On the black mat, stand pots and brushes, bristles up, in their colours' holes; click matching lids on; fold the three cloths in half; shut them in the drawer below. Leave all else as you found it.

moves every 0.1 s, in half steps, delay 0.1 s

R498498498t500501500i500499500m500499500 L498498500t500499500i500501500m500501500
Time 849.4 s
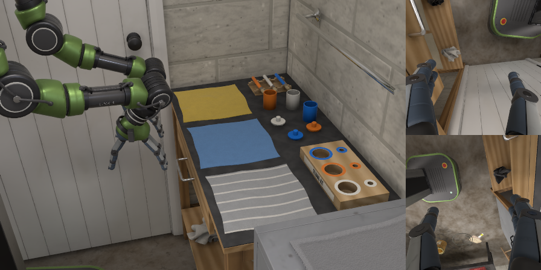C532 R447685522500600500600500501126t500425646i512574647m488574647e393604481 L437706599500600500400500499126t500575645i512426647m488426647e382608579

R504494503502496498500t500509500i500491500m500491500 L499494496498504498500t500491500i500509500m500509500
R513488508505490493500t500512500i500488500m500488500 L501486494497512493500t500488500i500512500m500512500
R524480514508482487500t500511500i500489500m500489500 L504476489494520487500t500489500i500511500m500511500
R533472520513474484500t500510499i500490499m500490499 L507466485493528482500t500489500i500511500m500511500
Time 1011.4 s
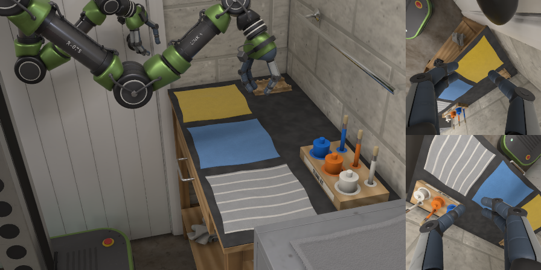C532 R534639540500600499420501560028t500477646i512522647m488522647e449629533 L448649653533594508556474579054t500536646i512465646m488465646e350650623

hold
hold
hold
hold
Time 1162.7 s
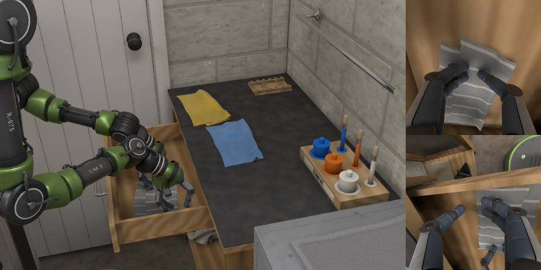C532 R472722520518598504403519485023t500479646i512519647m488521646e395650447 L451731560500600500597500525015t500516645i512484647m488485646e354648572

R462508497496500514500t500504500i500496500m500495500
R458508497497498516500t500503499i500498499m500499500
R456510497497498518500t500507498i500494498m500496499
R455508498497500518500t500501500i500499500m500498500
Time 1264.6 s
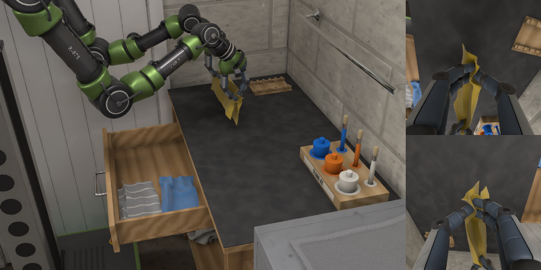C532 R521673596509600502404510475000t500494645i512506646m488506647e430642544 L508673641512599503593488533000t500506645i512494646m488492647e402646629

R517504459 L528502464501508498500
R512502471 L519502475501506498500
R508502482499502497500 L511500485
R504500486 L507500490
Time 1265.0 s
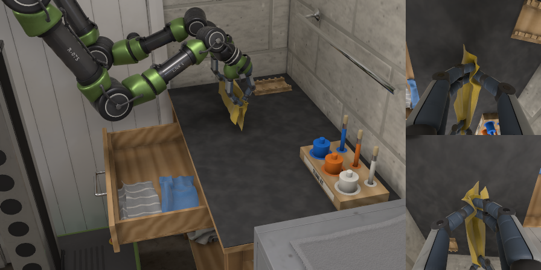C532 R524674589509600502403509477000t500494645i512506646m488506647e430643541 L513674634513599504595487529000t500506645i512494646m488492647e406645627

hold
R500498496500500500500
hold
hold
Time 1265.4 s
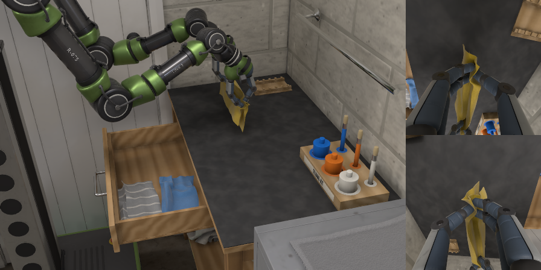C532 R525674588510599502403510478000t500494645i512506646m488506647e430643540 L514674633513599504595486529000t500506645i512494646m488492647e407644627

hold
hold
hold
hold
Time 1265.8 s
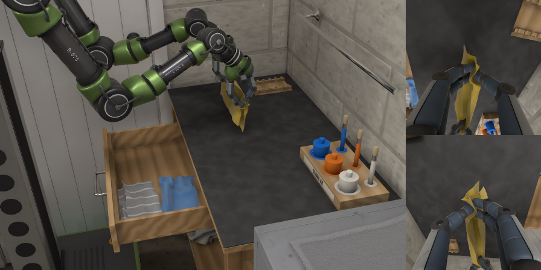C532 R525674588510599502403510478000t500494645i512506646m488506647e430643540 L514674633513599504595486529000t500506645i512494646m488492647e407644627

hold
R497508501 L498508499
R496518500 L496520498
R494532500 L494534500
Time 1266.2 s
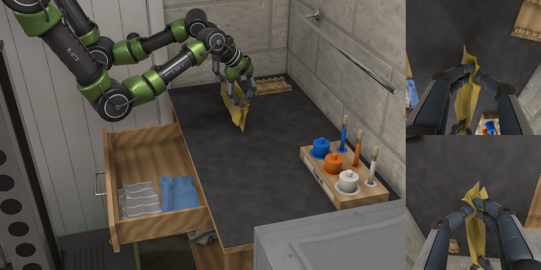C532 R524675588510599502403510478000t500494645i512506646m488506647e430643540 L514675633513599504595486529000t500506645i512494646m488492647e407645627

R489542500 L490542498498502499500
R486546498 L486546498
R480548496 L482546497
R476546494 L476544494501500498500
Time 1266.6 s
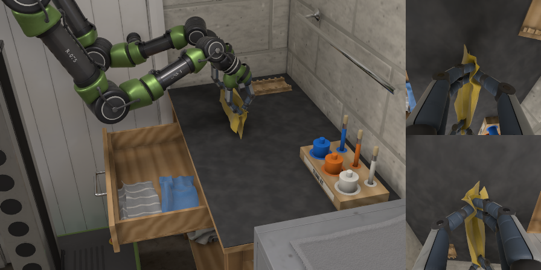C532 R523682588510600502403510478000t500494645i512506646m488506647e428644539 L513682633513599503595486528000t500506645i512494646m488492647e404646627

R472542495 L473544493
R468542493 L469542491
R468540493 L466540492
R465538492 L466536492
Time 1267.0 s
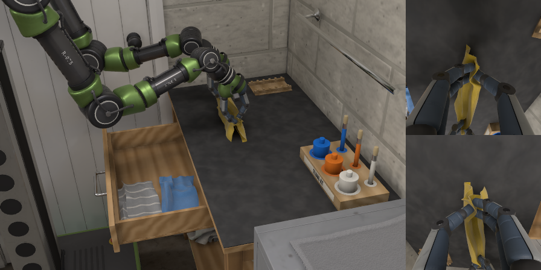C532 R518690587510599502403510478000t500494645i512506646m488506647e422646536 L508690632514599503595486529000t500506645i512494646m488492647e397648627

R463536491 L464536493
R461532490 L460534492
R458530491 L458532491
R456528490 L456528490
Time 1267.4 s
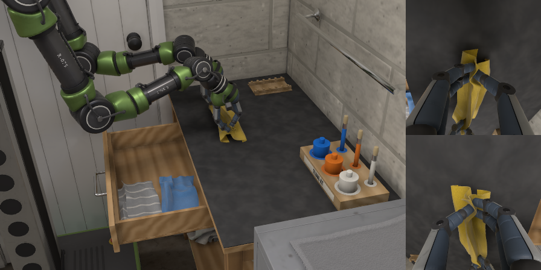C532 R512696586510599502403510478000t500494645i512506646m488506647e418648534 L502696631514599503595486529000t500506645i512494646m488492647e392649627

R456526490 L456524490
R457522488 L456520490
R461516490 L461516490
R471512492 L471512492
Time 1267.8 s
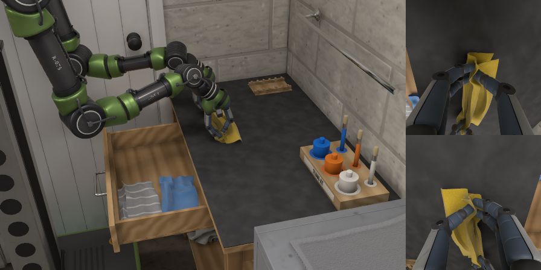C532 R504700584510599502403510478000t500494645i512506646m488506647e411650530 L494700629514599503595485528000t500506645i512494646m488492647e384651627

R478508495 L478508495
R486504496 L486504496
R490504498 L490502498
hold
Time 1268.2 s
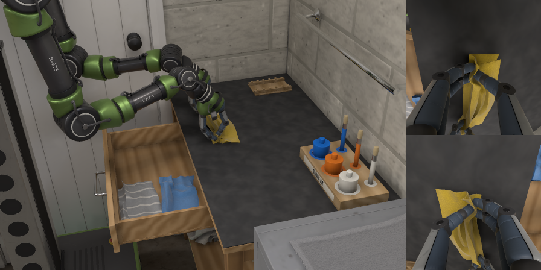C532 R502701584510599502403510478000t500494645i512506646m488506647e408650529 L492702628514599503595486529000t500506645i512494646m488492647e381651627

hold
R496500498
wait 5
L497500501
hold
hold
hold
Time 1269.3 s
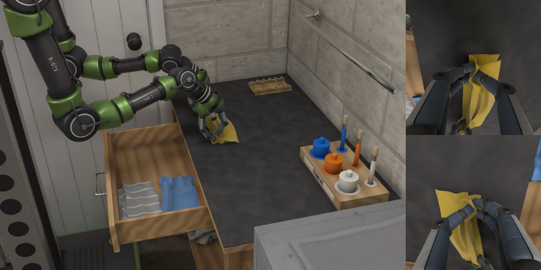C532 R501702583510599502403510478000t500494645i512507646m488505646e408650528 L491702628514599503595486529000t500506645i512494646m488492647e380651627

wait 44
R492500499 L492498499
R483500495 L484498497
R473500493 L473498493
R465500490503500499500 L463500489
R460500487 L459500489
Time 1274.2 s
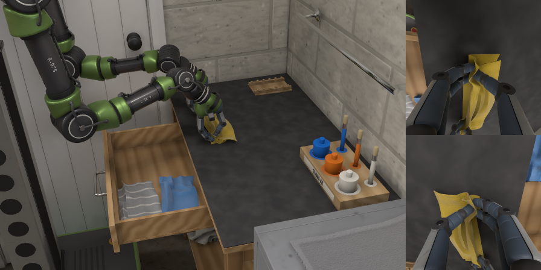C532 R499702583510599502403510478000t500494645i512506646m488505646e405651526 L489702628514599503595486529000t500506645i512494646m488492647e377651627

R460500487 L459500489
R467500490 L467500490
R478500495 L477500493499500502500
R486500496 L486500496
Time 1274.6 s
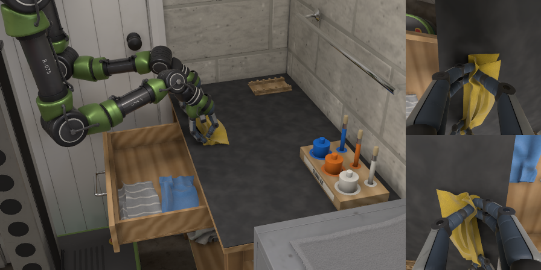C532 R493702581510599503403511478000t500494645i512506646m488505646e401651524 L483702626514599503595486529000t500506645i512494646m488492647e372651627

R493500497
L494500498
R496500498 L496498498
hold
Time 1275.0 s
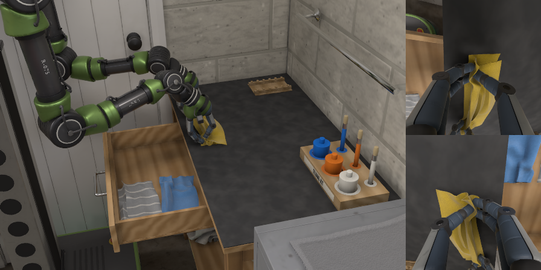C532 R492702581510599503403511478000t500494645i512506646m488505646e400651523 L481702626513599503595486529000t500506645i512494646m488492647e371651627

hold
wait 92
R499500502 L498500504 B499499500
R500500506 L501500509 B498497500
R501500513 L501498513 B497494500
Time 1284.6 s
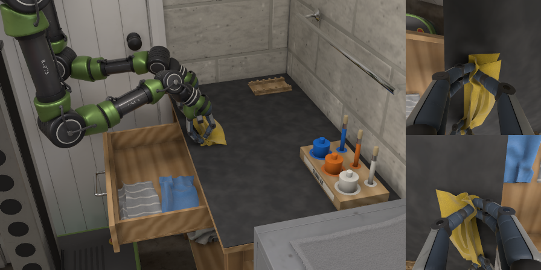C532 R491702581510599503403511478000t500494645i512506646m488505646e400651522 L481702626513599503595486529000t500506645i512494646m488492647e371651627

R503500519 L503498519 B496492500
R506500522 L506498522 B495490500
R506500526 L506498526 B494489500
R506500531 L506498531 B494487500
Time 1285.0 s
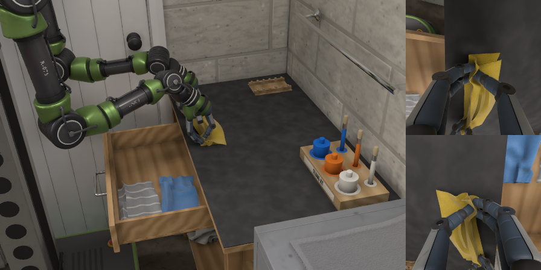C532 R491702580510599503403511478000t500494645i512507646m488505646e401651520 L481702625513599503595486529000t500506645i512494646m488492647e371651622

R508498534 L508500534 B494487500
R508500532 L508500534 B493487500
R508500532 L508498532 B494488500
R505500528 L506498531 B495490500
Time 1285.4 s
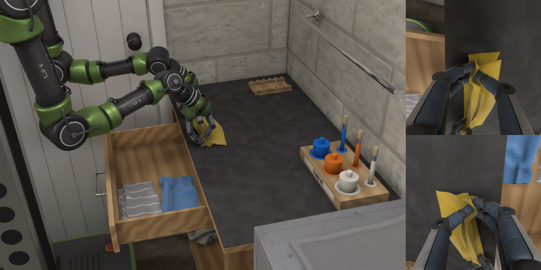C532 R491702580510599503403511478000t500494645i512506646m488505646e403651518 L481702625513599503595487529000t500506645i512494646m488492647e371651618

R505500524 L507498525 B496492500
R505500519 L504500521 B496494500
R503500514 L501500513 B498496500
hold
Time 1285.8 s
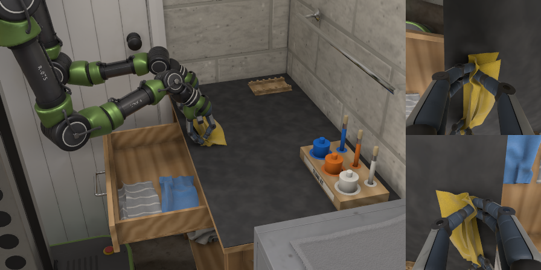C532 R491702580510599503403511478000t500494645i512506646m488505646e405650517 L481702625513599503595487529000t500506645i512494646m488492647e371651613

hold
hold
hold
L498498499
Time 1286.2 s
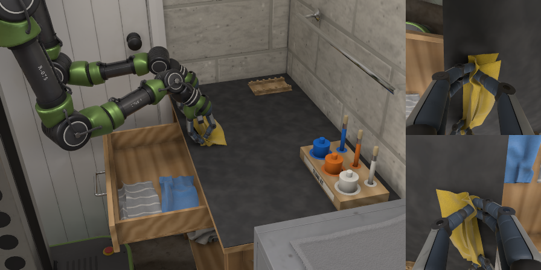C532 R492702581510599503403511478000t500494645i512506646m488505646e405650517 L481702626513599503595486529000t500506645i512494646m488492647e371651613

hold
hold
R489496495501500498500 L488496497501500498500
R477494493500500496500 L477494493
R462492488500500494500 L462490488502500496500
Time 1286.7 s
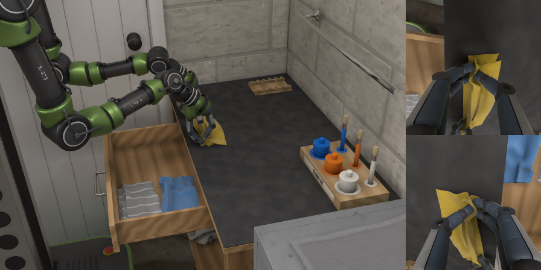C532 R491702581511599503403511478000t500494645i512506646m488505646e405650517 L481702626514599503595486529000t500506645i512494646m488492647e371651613

R452490484501500492500 L452488484502500494500
R447488482502500490500 L447490482502500494500
R445492481501500492500 L445492481502500494500
R444496483501500492500 L444496483500500494500
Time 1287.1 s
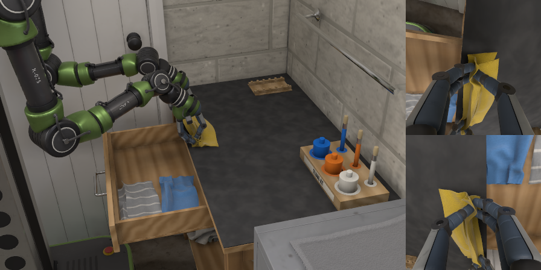C532 R482700578516599504404517478000t500494645i512506646m488505646e396651509 L472700623517598504594483529000t500506645i512494646m488492647e360651613

R444500483500500494500 L444500483
R444506483500500494500 L446506484500500496500
R446512484500500494500 L448512485500500494500
R450522485502500494500 L452522486503500493500
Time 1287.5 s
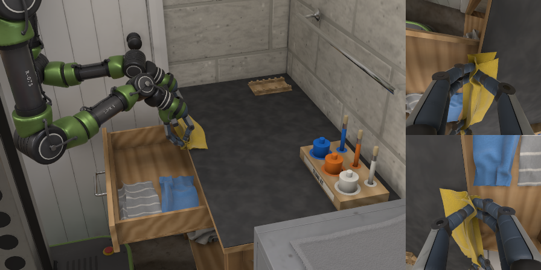C532 R473701575520598504405521478000t500494645i512506646m488505646e390651502 L463701620520598504594480529000t500506645i512494646m488492647e349650613

R453532487502500494500 L453532487503500493500
R459540489503500493500 L459538489503500493500
R463544491501500492500 L463544491501500492500
R468548493501500492500 L468548493501500492500
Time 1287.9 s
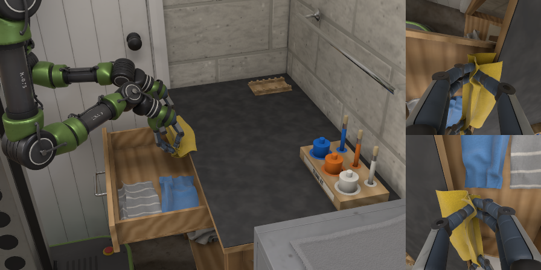C532 R466707573524597506406525478000t500494645i512506646m488505646e386651496 L456707618524597506593475528000t500506645i512494646m488492647e340647615

R471550492501500492500 L470550494501500492500
R474552494501500492500 L474550494501502492500
R476552494503500493500 L477552493501502492500
R476554494503500493500 L476552494501500492500
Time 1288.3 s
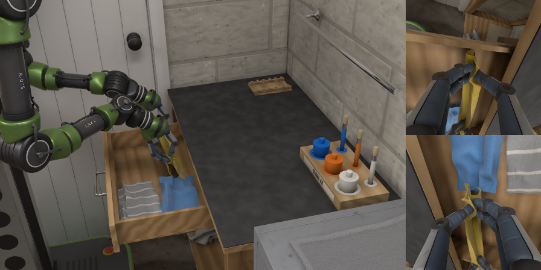C532 R462715572528596506407529479000t500494645i512506646m488505646e385650493 L452715617528596507592471528000t500506645i512494646m488492647e337646616

R479552493503500493500 L476552494501500492500
R476550494501500492500 L474550494501500492500
R473548493500500494500 L473548493
R468542493500500494500 L470542494502500494500
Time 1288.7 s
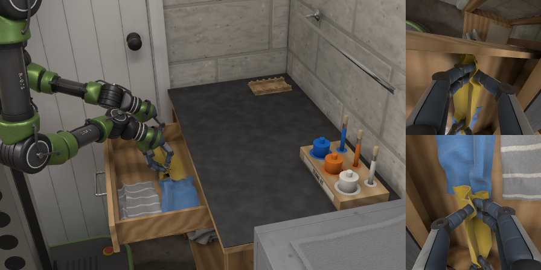C532 R458725571533594507408534479000t500494645i512506646m488505646e385650491 L448725616533594507590466528000t500506645i512494646m488492647e334645618

R469532491 L468532493
R473520493 L473520493502500496500
R479510493501500498500 L478510495
R484504496 L484504496
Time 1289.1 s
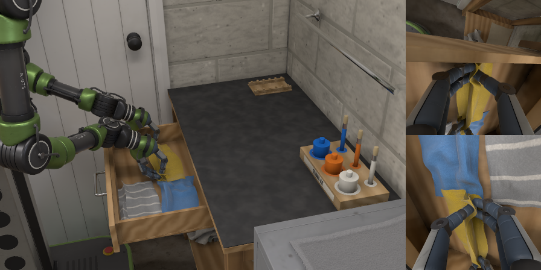C532 R453729570535593508409536479000t500494645i512506646m488505646e386650489 L443729615535593508589464527000t500506645i512494646m488492647e332644620

R488502497 L488502497
hold
hold
hold
